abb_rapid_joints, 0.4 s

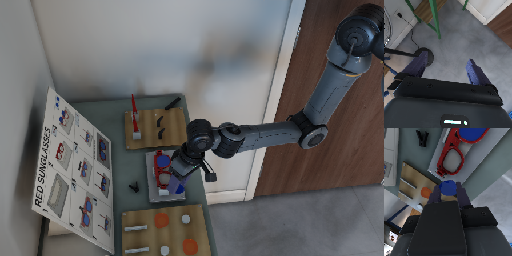R joints 2 4 31 105 17 -91 46, 415 -516 882, 23 -18 -96, -97 4 -24, 39. L joints 82 33 -105 93 -48 14 -134, 475 46 945, -10 -51 -85, -97 25 -3, 94. Torso joints 494. Base. Camera 951 -109 1811, -58 -40 -71, -60 80 4
T_ROB_R: MoveAbsJ [1.6,3.6,30.7,104.8,17.1,-91.1,46.0], vmax, fine, tool0;
T_ROB_R: g_MoveTo 39.1;
T_ROB_L: MoveAbsJ [82.3,33.1,-104.8,93.0,-47.7,13.7,-134.3], vmax, fine, tool0;
T_ROB_L: g_MoveTo 94.0;
Set_torso [493.8];
Set_base [0.0,0.0,0.0];

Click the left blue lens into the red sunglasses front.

T_ROB_R: MoveAbsJ [1.9,1.6,36.5,106.0,2.8,-89.5,23.7], vmax, fine, tool0;
T_ROB_R: g_MoveTo 35.3;
